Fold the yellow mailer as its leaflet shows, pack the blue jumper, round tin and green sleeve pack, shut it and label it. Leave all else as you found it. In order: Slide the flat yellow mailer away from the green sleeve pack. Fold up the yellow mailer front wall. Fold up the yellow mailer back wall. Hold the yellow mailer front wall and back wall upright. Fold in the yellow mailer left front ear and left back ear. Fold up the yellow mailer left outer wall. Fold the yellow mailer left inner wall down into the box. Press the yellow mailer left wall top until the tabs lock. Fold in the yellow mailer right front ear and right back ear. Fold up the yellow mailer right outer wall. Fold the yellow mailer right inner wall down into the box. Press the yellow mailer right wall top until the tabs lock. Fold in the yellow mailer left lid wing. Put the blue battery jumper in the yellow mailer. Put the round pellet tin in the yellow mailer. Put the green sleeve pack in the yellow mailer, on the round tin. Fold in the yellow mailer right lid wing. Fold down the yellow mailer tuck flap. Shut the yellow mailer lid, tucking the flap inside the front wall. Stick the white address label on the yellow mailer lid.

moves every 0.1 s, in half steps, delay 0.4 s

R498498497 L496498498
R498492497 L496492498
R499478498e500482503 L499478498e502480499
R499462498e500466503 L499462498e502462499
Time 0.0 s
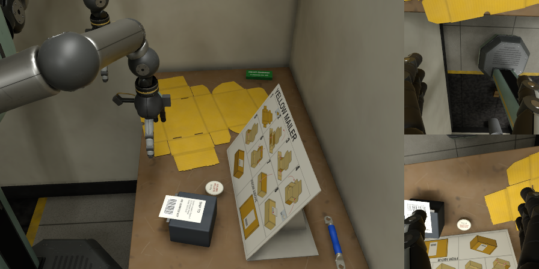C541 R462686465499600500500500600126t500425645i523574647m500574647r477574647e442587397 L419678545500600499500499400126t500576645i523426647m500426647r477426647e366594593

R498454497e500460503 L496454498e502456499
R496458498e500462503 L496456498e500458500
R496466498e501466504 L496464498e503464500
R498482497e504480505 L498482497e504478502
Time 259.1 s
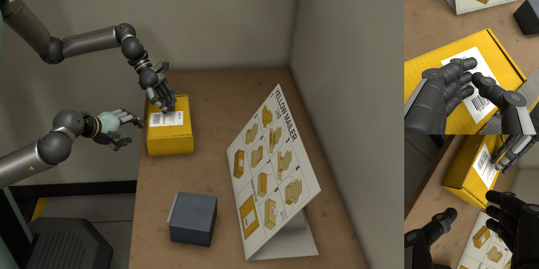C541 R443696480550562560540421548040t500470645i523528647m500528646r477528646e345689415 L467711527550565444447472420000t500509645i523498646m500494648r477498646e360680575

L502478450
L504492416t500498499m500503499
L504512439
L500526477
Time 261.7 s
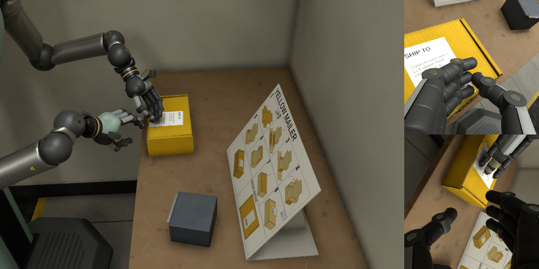C541 R443697480550562560540421547040t500470645i523528647m500528646r477528646e345689415 L457709515550566443447472420000t500508645i523498646m500494647r477498646e352683569

hold
hold
L495508494
hold
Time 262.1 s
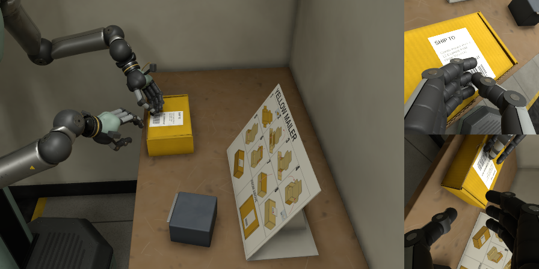C541 R443696480550562560540421547040t500470645i523528647m500528646r477528646e345689415 L456711526550565443447472420000t500508645i523498646m500494648r477500644e350681575

hold
L495474494
L494446495501500502500e521478537
L498452497e518476539
hold
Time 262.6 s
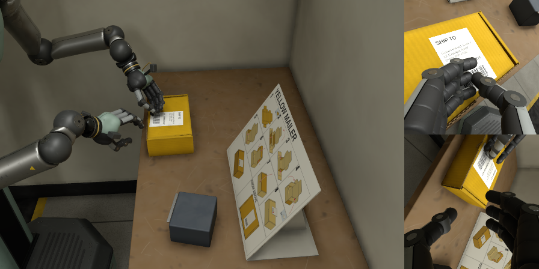C541 R443697480550562560540422547040t500470645i523528647m500528646r477528646e345689415 L457712526550565443447472420000t500508645i523498646m500494648r477501644e350681575

hold
hold
L483480511500498493500i500499500
L467460523499496486500t500503500i500493501m500497499r500493501
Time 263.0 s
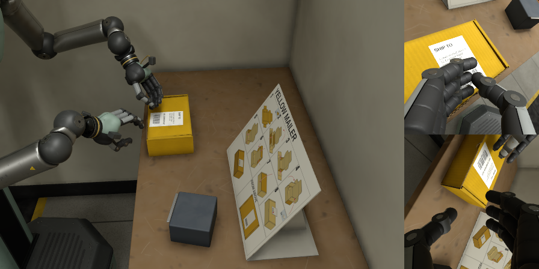C541 R443697480550562560540422547040t500470645i523528647m500528646r477528646e345689415 L456704525550566444447472420000t500508645i523498646m500494648r477498646e352678580

L461454528501494484500t500513500i500483501m500487499r500482501
L462456526501494484500t500520500i500482500m500485499r500482500
L464458525499494483500t500518500i500481500m500482500r500481500
L467460523501494484500i500487500
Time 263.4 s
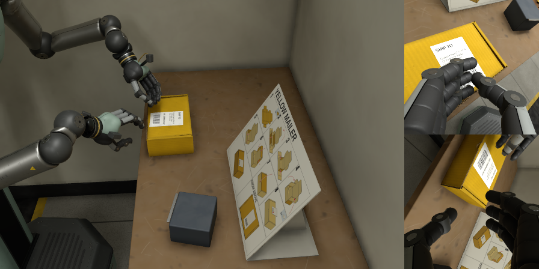C541 R444697480550562560540422547040t500470645i523528647m500528646r477528646e345689415 L454701527553564444447474420000t500509645i523497646m500494648r477498646e350677581

L478474514500496490500m500492500r500492500
hold
hold
hold
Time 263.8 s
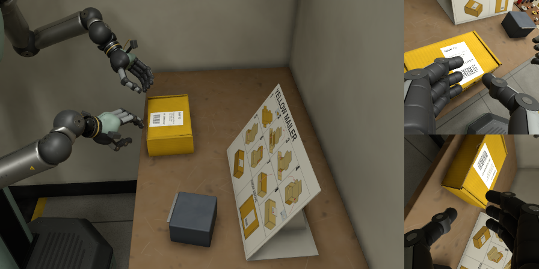C541 R443697480550562560540421547040t500470645i523528647m500528646r477528646e345689415 L446691534563557447448481417031t500526645i523477647m500477647r477477646e335676582

hold
hold
hold
hold
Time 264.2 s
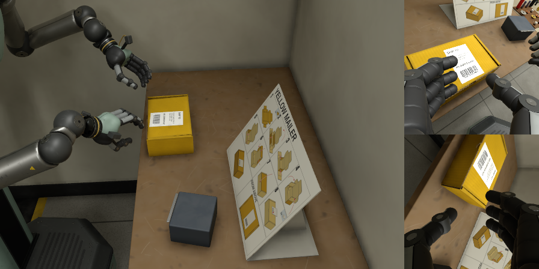C541 R443697480550562560540422547040t500470645i523528647m500528646r477528646e345689415 L445689535565555448448482417040t500529645i523472647m500472647r477472646e330676582

hold
hold
hold
hold
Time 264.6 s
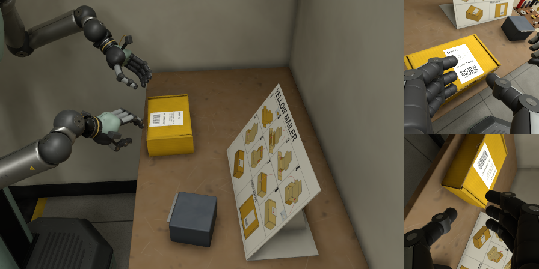C541 R443697480550562560540422547040t500470645i523528647m500528646r477528646e345689415 L445689535565555447448482417040t500529645i523472647m500472647r477472646e330676582

hold
hold
hold
hold
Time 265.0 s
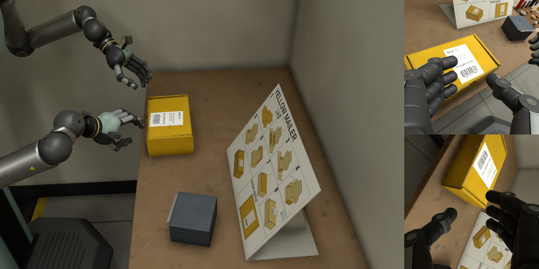C541 R443697480550562560540422547040t500470645i523528647m500528646r477528646e345689415 L445689535565555447448482417040t500529645i523472647m500472647r477472646e330676582

done
